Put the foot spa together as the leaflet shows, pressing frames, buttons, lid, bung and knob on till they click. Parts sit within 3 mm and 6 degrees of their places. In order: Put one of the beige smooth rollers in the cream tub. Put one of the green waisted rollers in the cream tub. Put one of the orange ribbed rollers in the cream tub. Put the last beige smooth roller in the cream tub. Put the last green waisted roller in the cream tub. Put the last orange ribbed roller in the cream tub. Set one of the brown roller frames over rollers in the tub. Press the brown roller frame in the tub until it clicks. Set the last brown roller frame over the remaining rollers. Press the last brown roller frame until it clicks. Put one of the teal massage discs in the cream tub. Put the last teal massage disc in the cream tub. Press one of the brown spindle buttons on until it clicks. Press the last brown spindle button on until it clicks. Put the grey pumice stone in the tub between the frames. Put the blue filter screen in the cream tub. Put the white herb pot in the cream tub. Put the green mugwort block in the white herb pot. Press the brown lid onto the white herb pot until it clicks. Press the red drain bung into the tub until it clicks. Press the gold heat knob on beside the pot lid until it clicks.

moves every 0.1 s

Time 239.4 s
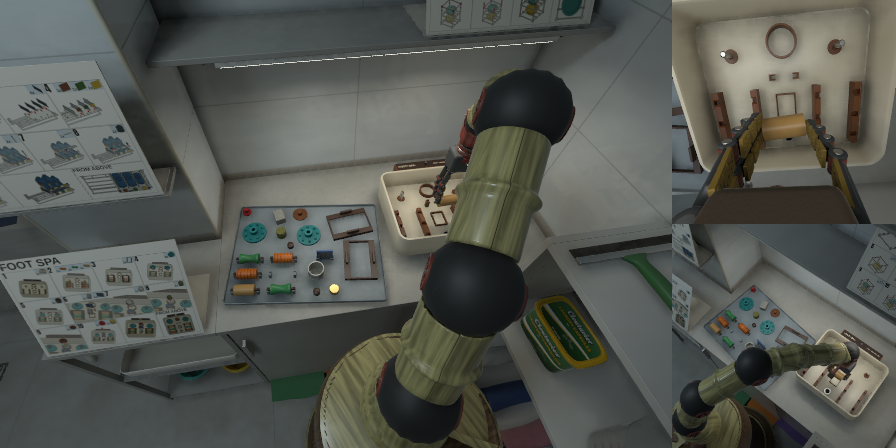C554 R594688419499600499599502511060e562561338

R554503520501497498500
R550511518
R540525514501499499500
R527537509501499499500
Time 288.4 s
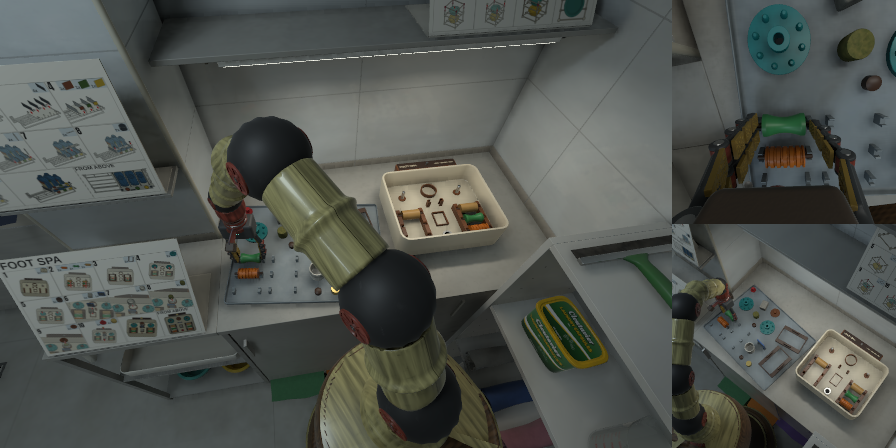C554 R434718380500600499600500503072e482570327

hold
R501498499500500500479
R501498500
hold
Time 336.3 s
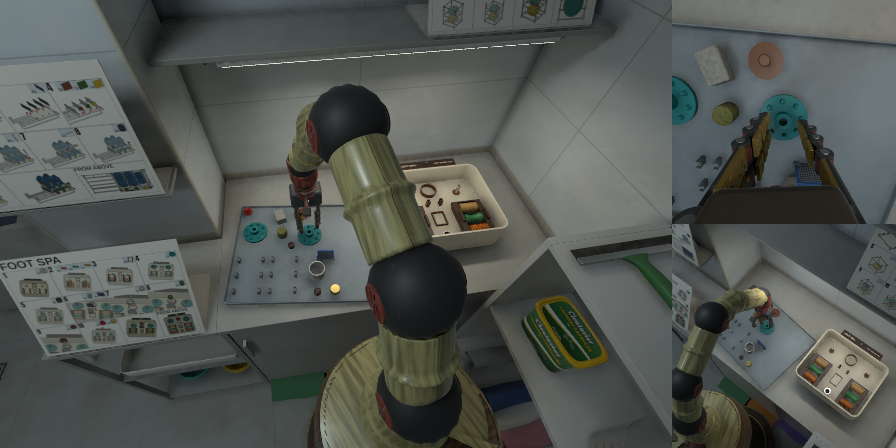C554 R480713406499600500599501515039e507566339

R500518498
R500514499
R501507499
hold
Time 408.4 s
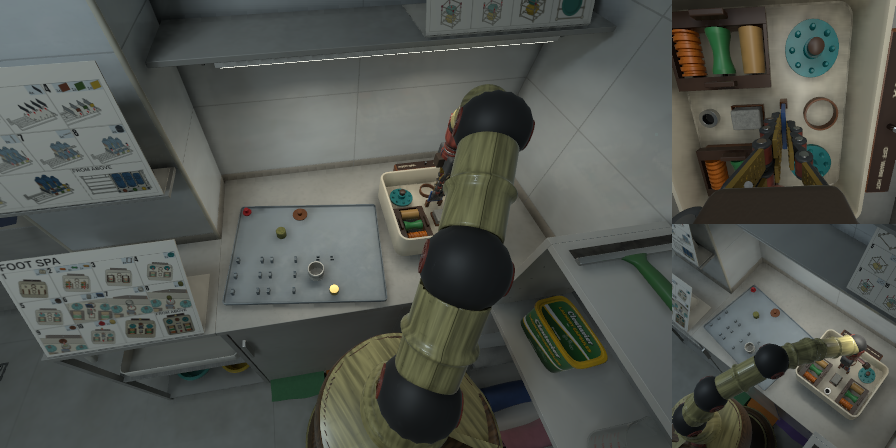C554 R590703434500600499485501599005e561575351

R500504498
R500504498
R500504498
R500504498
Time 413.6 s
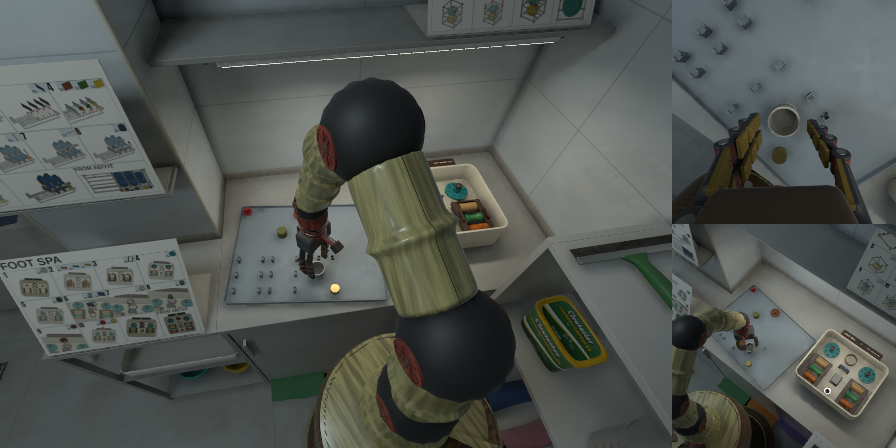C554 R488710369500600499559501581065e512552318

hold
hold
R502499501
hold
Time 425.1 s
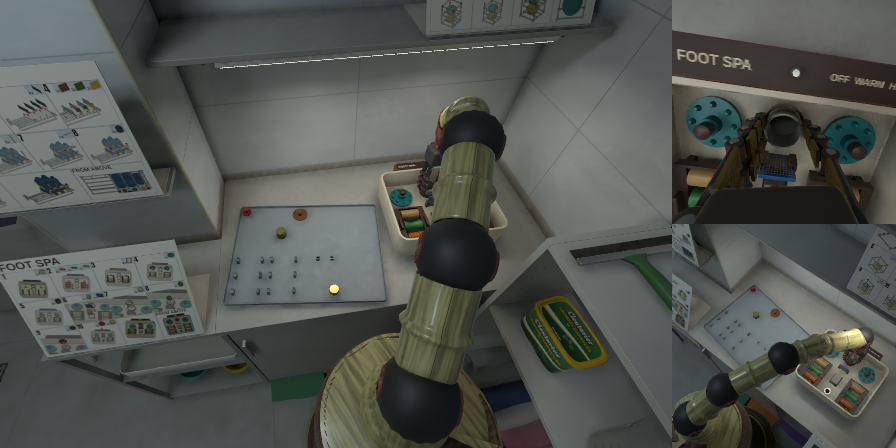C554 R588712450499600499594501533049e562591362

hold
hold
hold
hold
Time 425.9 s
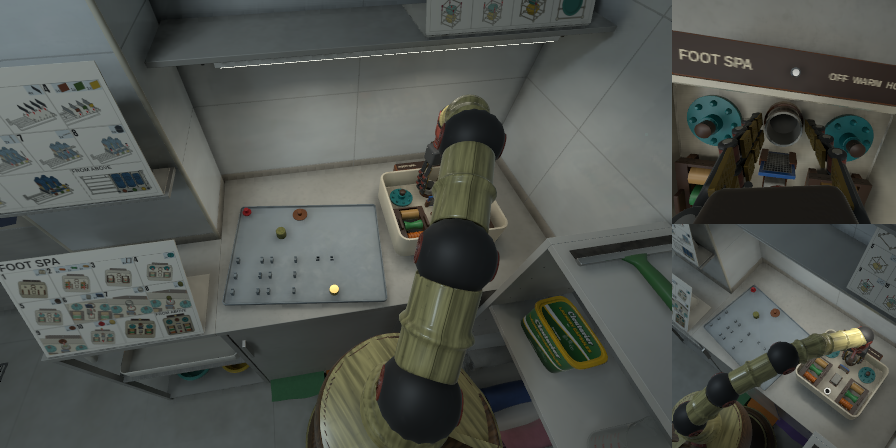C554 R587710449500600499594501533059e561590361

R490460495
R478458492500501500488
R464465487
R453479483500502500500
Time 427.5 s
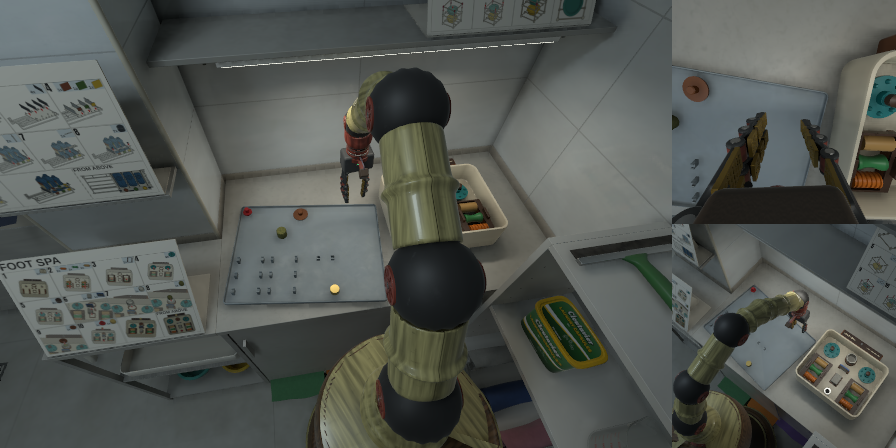C554 R515697425500600499597500523047e525563342

R446501480500502501500
R446501481499502501500
R447501481499502501500
R446501481500502501500
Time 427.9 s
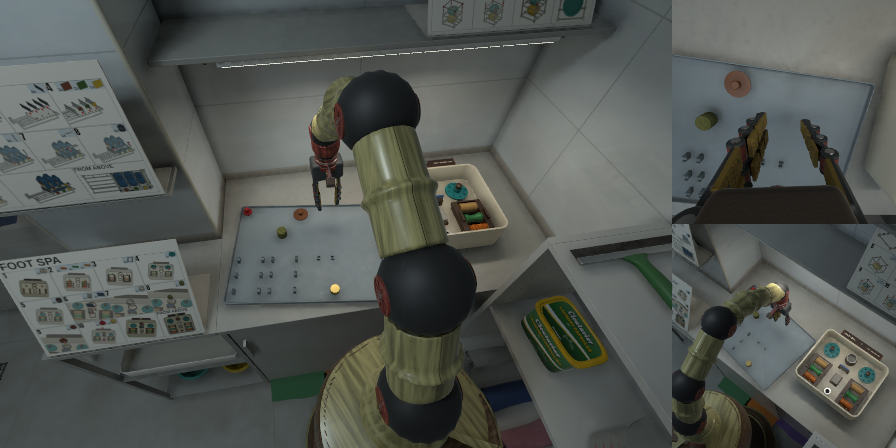C554 R493698418501600499598500520047e515562339

R447501481500502501500
R447501481500502501500
R447502481500502501500
R449507482500502501500
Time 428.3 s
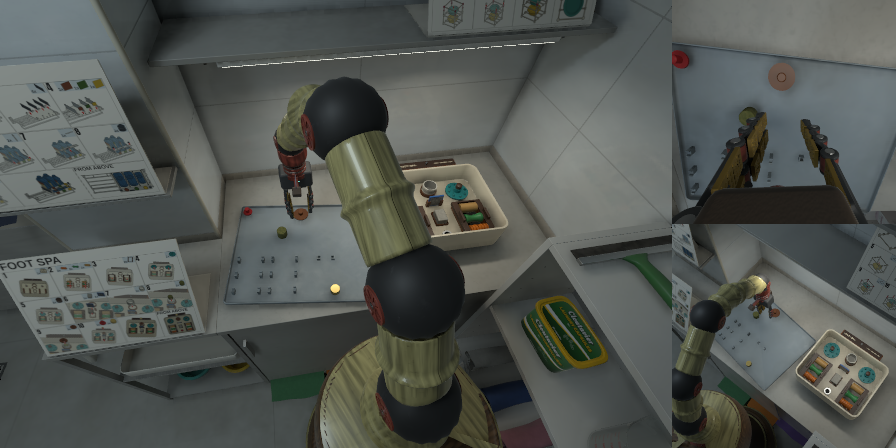C554 R471699411501600499598500517047e504563336

R455516484500502501500
R467523488
R482523493
R494517497
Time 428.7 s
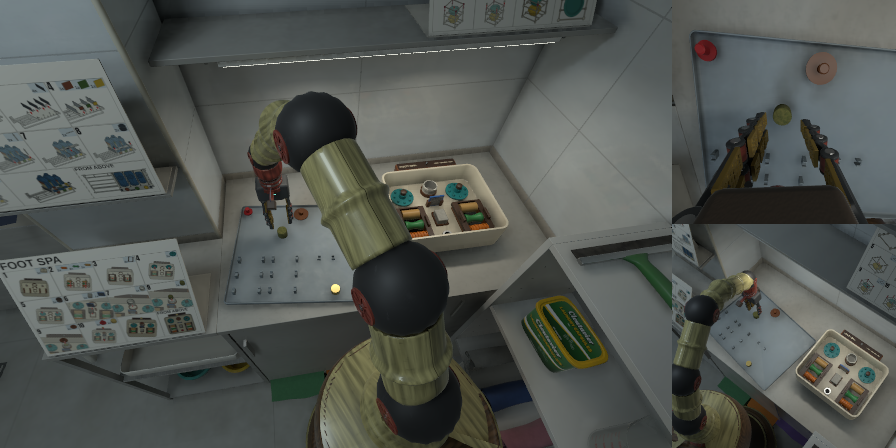C554 R457707406501600499599499516047e496568337

R501508499
hold
hold
hold
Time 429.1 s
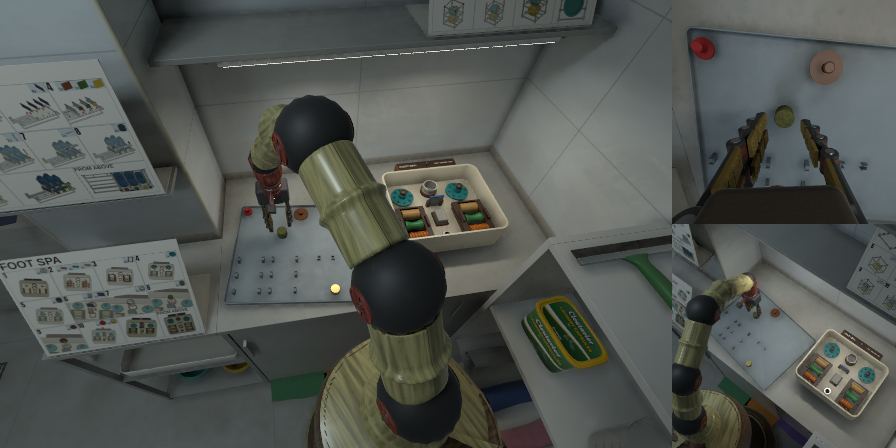C554 R456710405500600499599500516047e495569338

R501507500
R501515501
R502518500
R501513501
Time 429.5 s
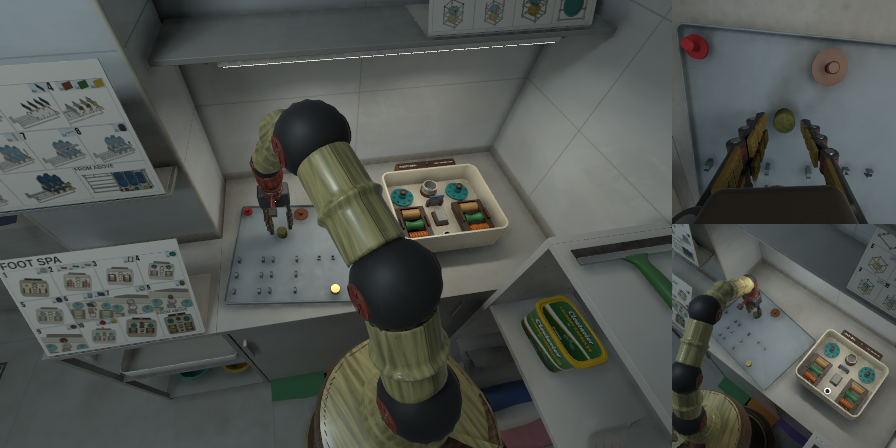C554 R456715406500600499599500516047e494572340

R501507499
R501501499
hold
R501498500500500500477
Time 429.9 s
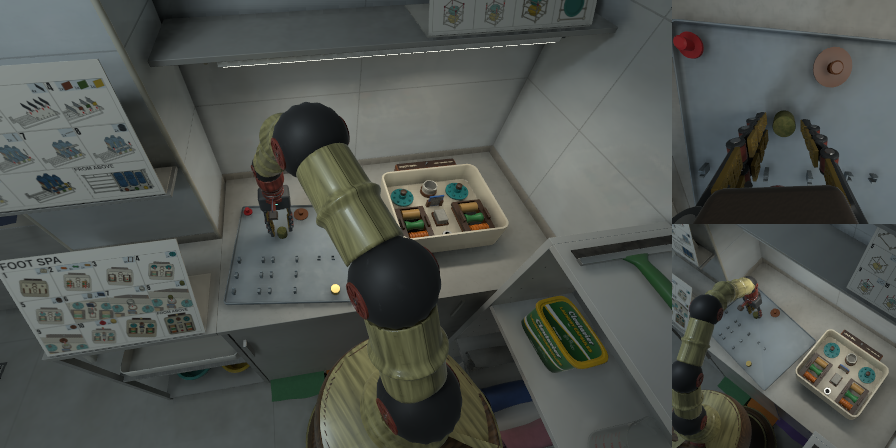C554 R456717406500600499599500516047e494573340

R501498500
hold
hold
hold
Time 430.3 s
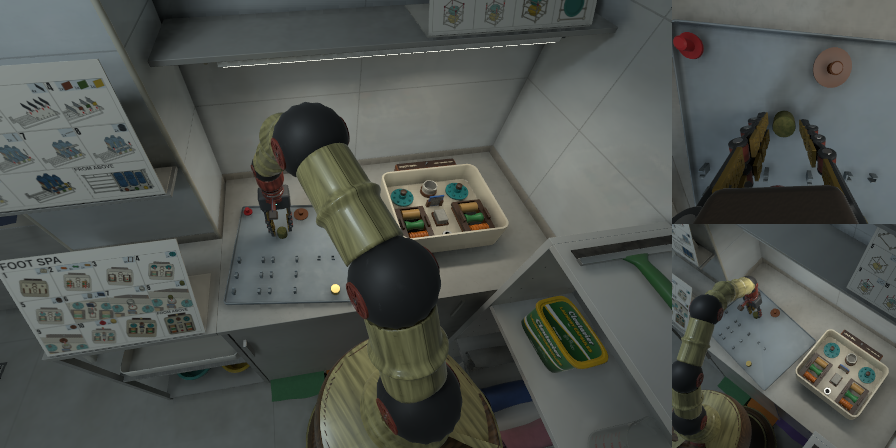C554 R456717406500600499599500516040e494574340

hold
hold
hold
R501499499500500500492
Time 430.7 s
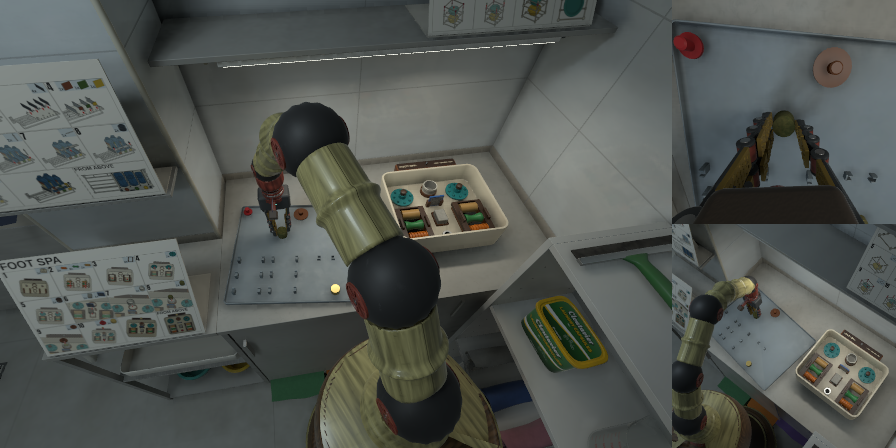C554 R456717406500600499599500516031e494574340

hold
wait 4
R502489500
R503477500
R508461503
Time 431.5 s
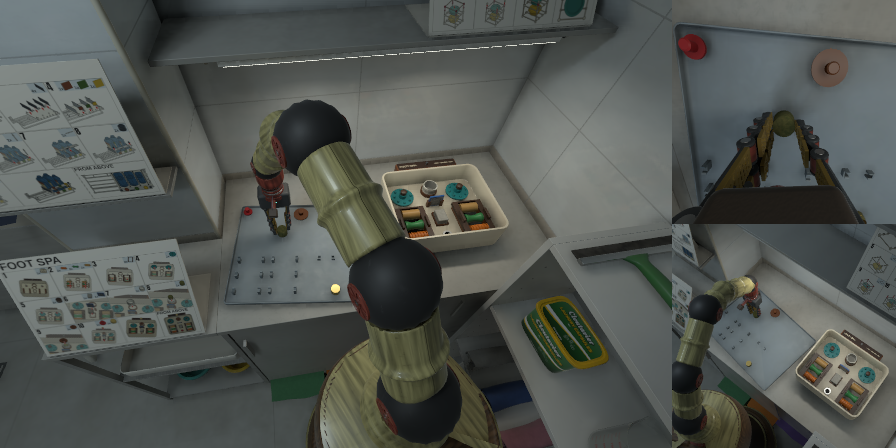C554 R457713406500600499599500516031e495571339

R517454504
R530457509
R532472509
R520488506
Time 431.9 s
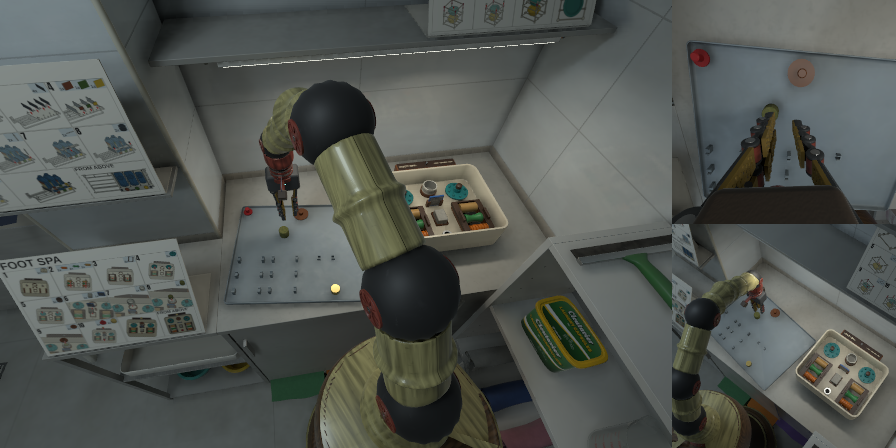C554 R465698409500600500599500516023e503562335

hold
hold
hold
hold
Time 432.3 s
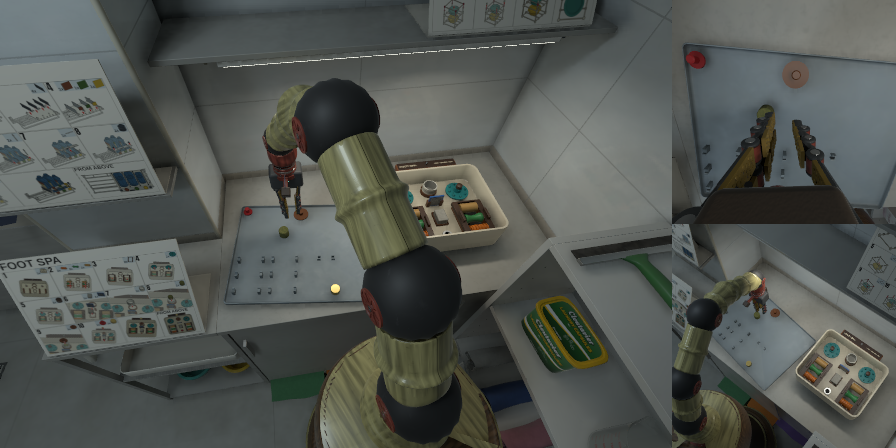C554 R467697410500600499599500516023e503562335

hold
R501491499
R498488499500500500523
R491499496
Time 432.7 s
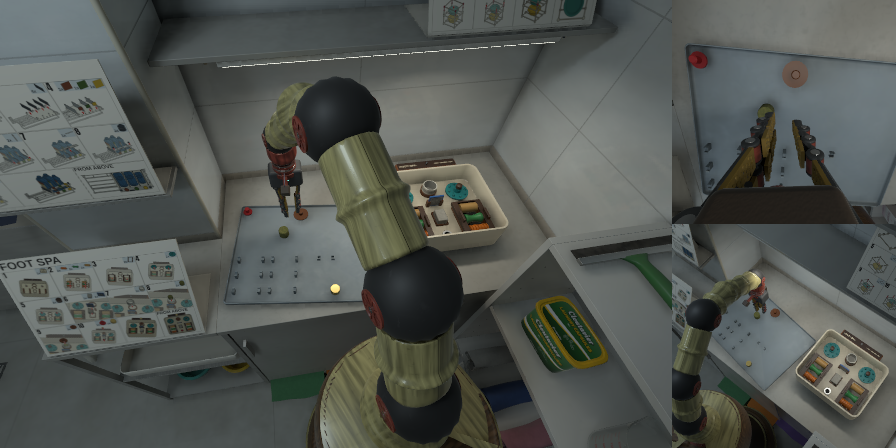C554 R467695409500600499599500516023e503561334

R484518493
R481529492
R482529493
R488523495501500501500
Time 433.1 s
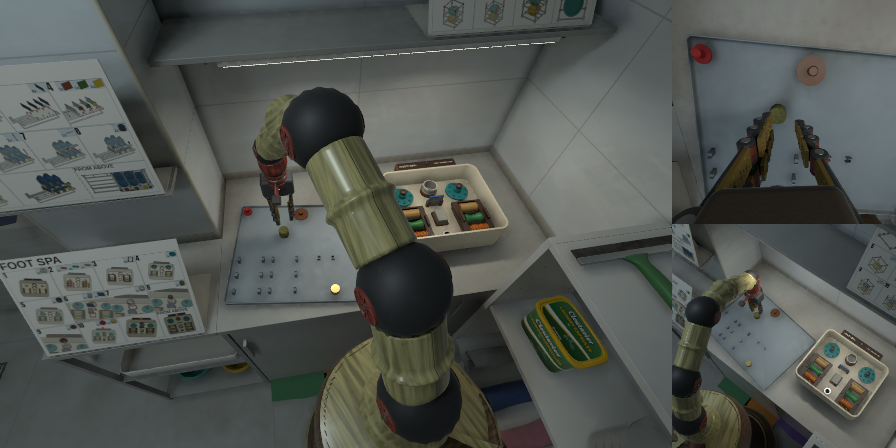C554 R460704407501600499599500516035e498566337

R494516495
R498507497
hold
hold
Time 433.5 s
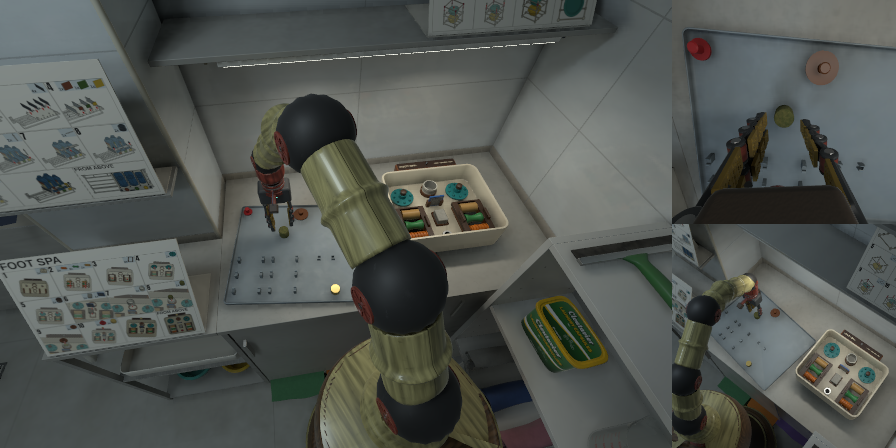C554 R458709406500600499599500516046e496569338

hold
R501507501
R501516501
R502519500
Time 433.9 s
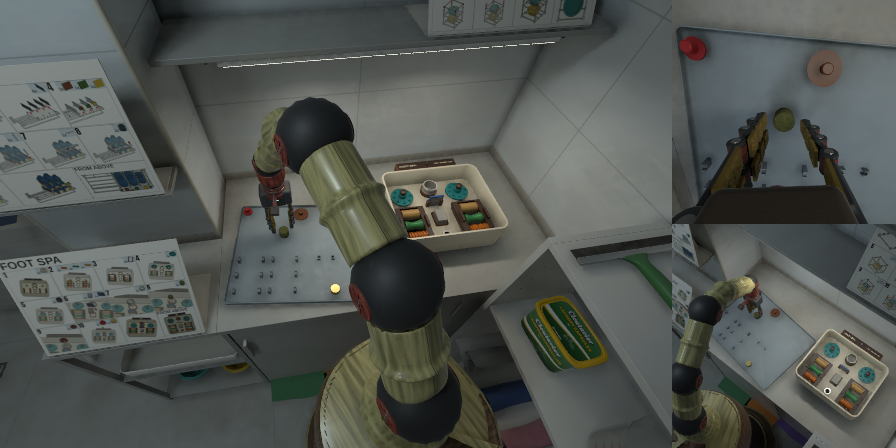C554 R458713406500600499599500516047e495571339

R501514501
R501507500
hold
R501498499
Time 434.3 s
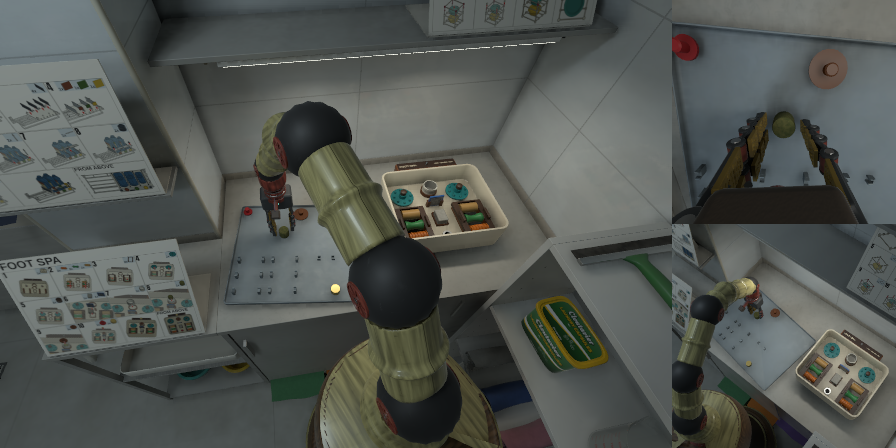C554 R458717406500600499599500516047e495573341

R501498499500500500477
hold
hold
hold
hold
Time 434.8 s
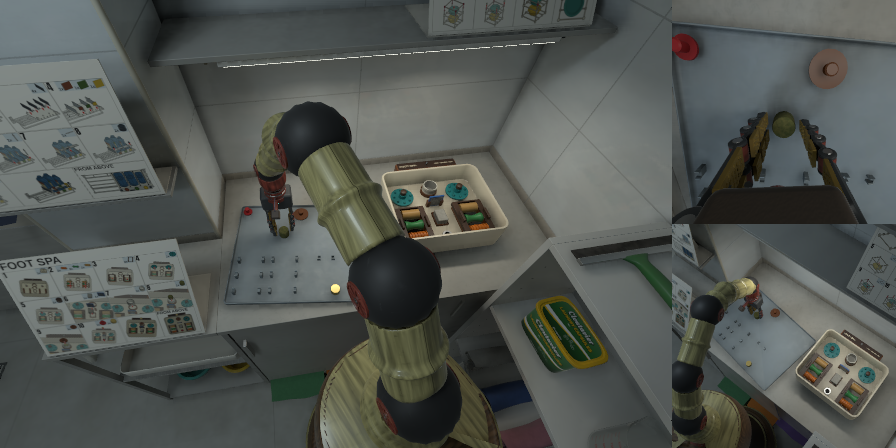C554 R458717406500600499599500516044e495574341

hold
hold
hold
hold
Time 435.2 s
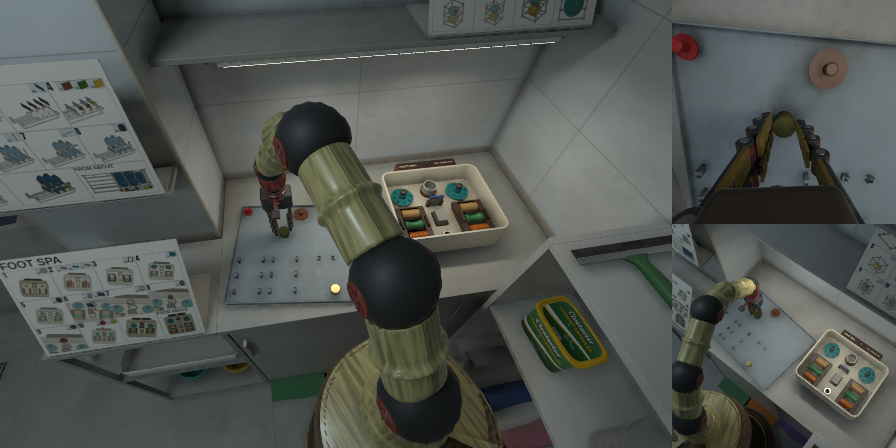C554 R458717406500600499599500516032e495574341

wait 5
R501498499
hold
hold
R502488499
R503476499
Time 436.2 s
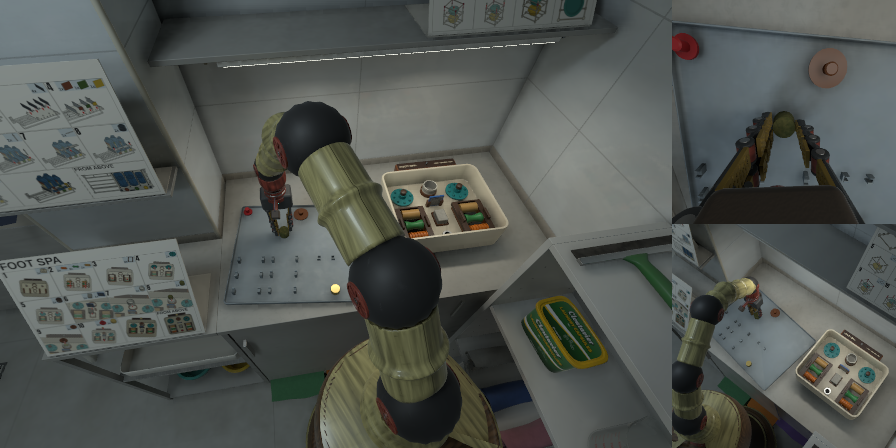C554 R458716406500600499599500516032e495573340

R508461502
R517456504
R530458509
R542467513
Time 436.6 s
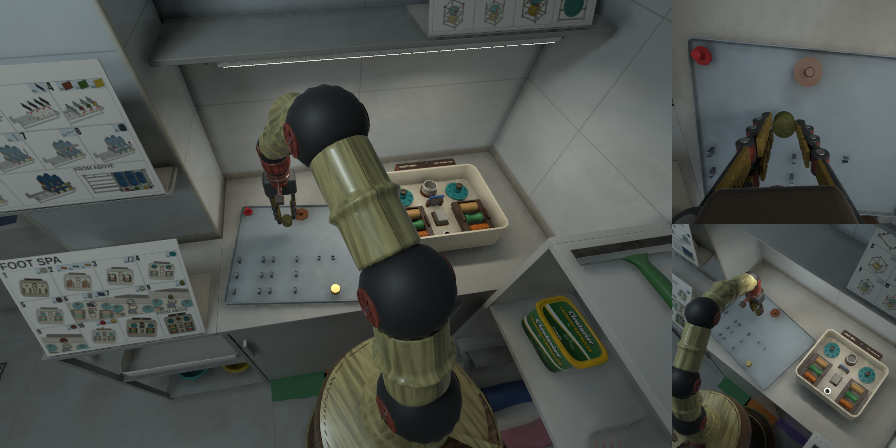C554 R464700408500600500599500516032e502563335

R551479516
R554487518
R555492519
R555493518
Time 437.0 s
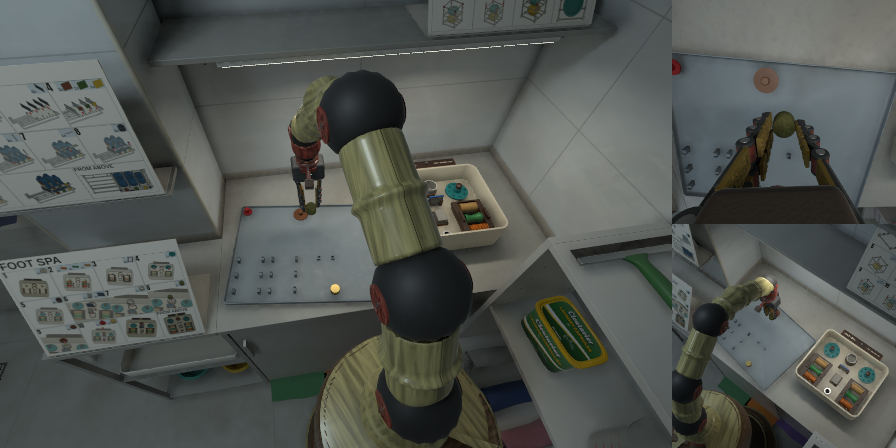C554 R485694415499600499599501516032e512560336

R555493517
R555492517
R555492518
R555493518
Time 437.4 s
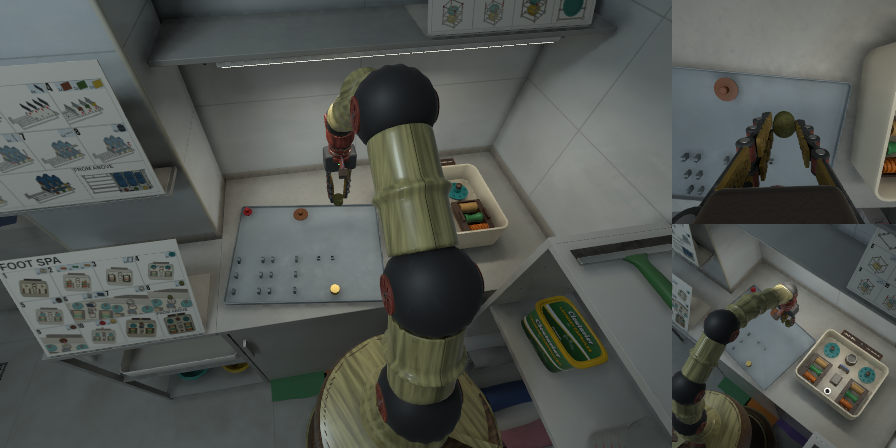C554 R507691423499600499599501516032e522560339

R554494517
R554493517
R554492517
R554492516
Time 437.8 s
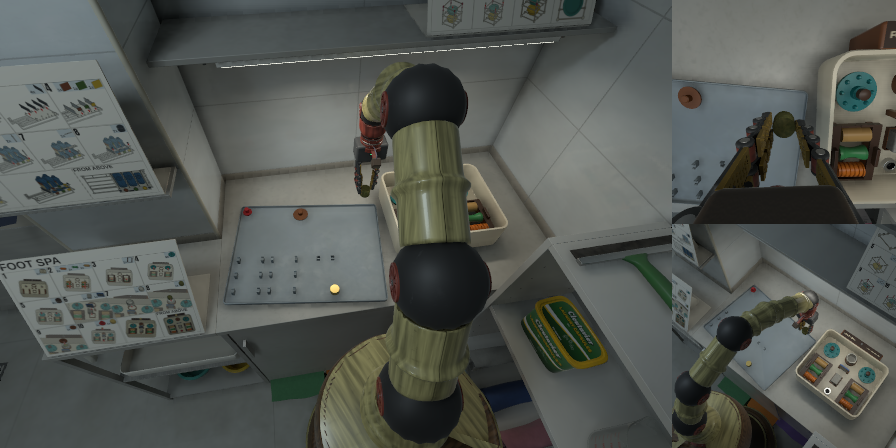C554 R529690431499600499599501516032e532562343

R553492516
R553492516
R554492517
R554492517
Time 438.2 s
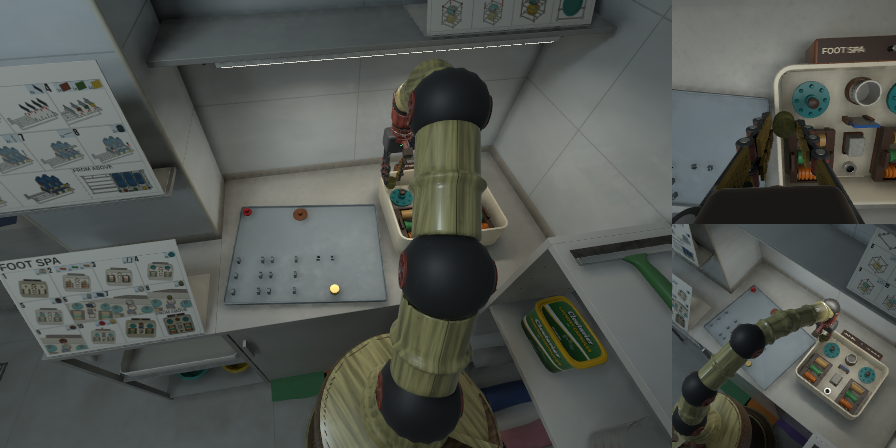C554 R551687438499600499599501516032e542565347

R554493517501501499500
R553493517
R553495516
R552500516
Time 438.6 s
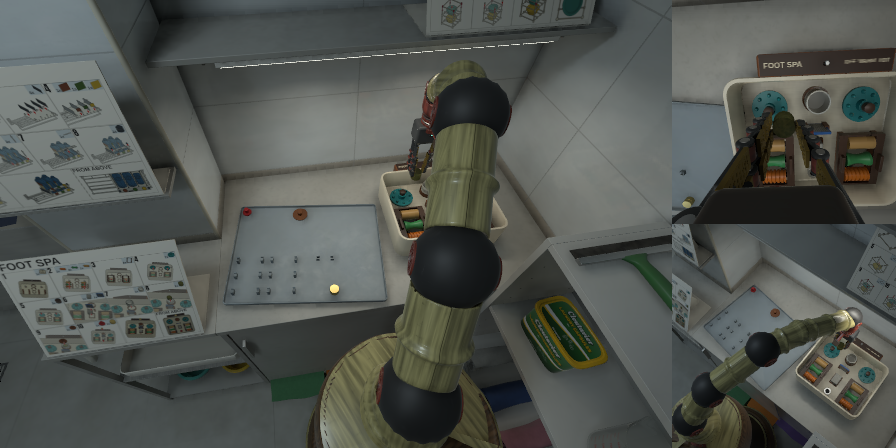C554 R573685445499600499599501515032e553572352

R544515513
R533528510
R518531505
R506523501
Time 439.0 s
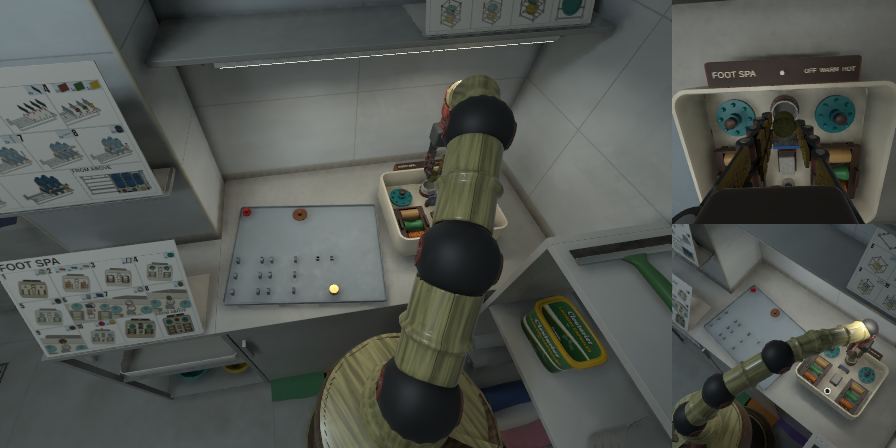C554 R587695450499600499599501515032e560582358

R499511498
R498502498
hold
hold
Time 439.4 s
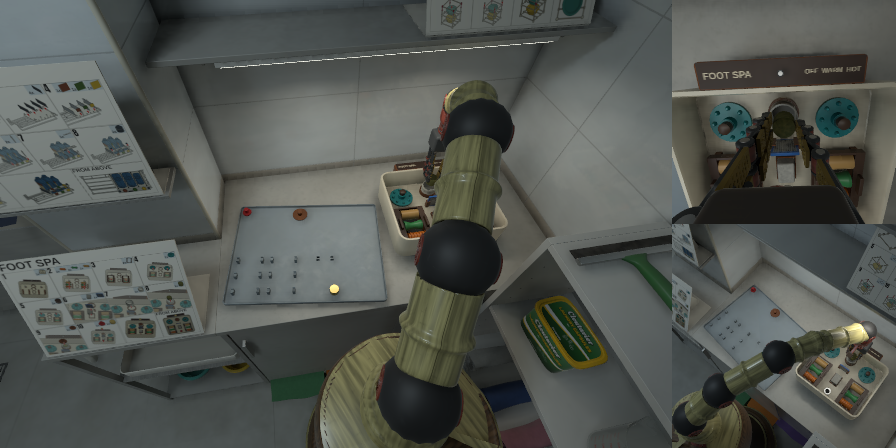C554 R588698450500600500599500515032e561584359

hold
hold
R499497498
R498497498
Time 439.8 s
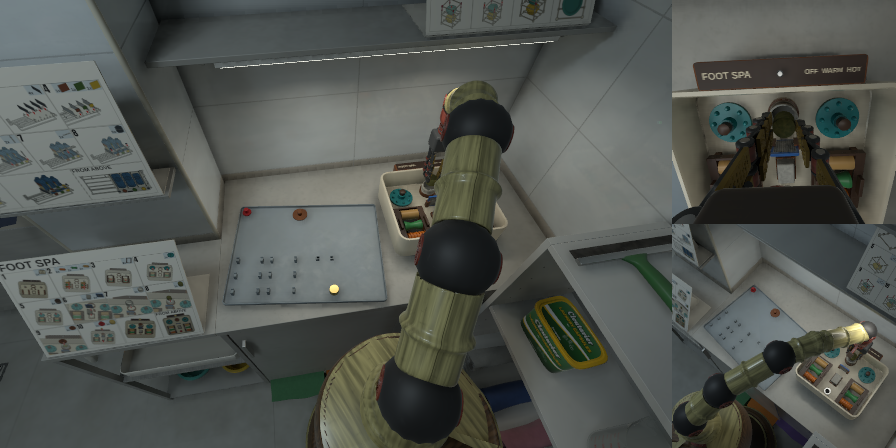C554 R588698450500600500599500515032e560584358

hold
R499498498
hold
hold
R500499498
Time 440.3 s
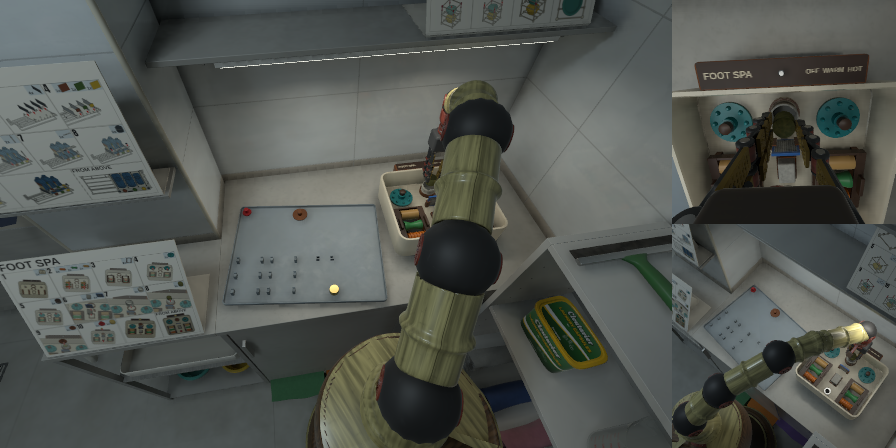C554 R587698450500600500599500515032e560583358

R500501499
R500503499
R499504499
R499504499
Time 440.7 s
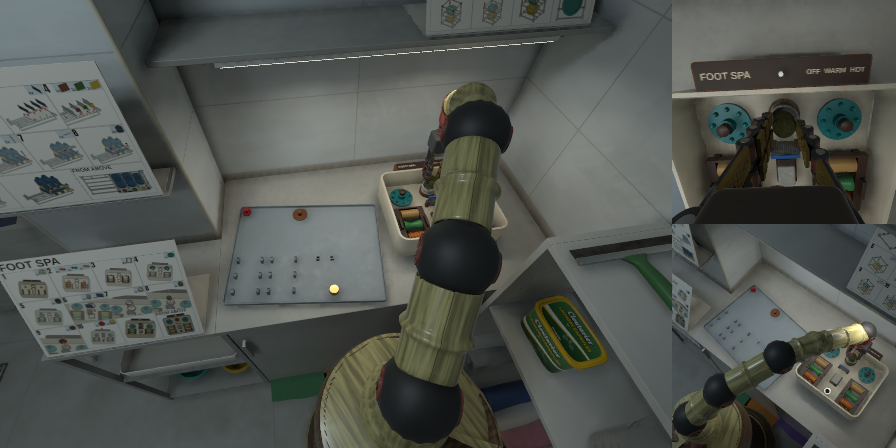C554 R587700450500600499599501515032e560585359

R499504498
R500504498
R500504498
R500504499
